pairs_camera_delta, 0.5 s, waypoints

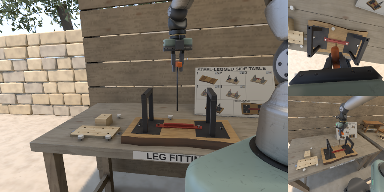R 141 -115 760, 4 97 22, 100 -5 5, 19. Camera 355, -4 -97 -22

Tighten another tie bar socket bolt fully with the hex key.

position x=-6 y=+3 z=-1 rotation rx=-2.1 ry=-54.4 rz=-12.0 grip=-19
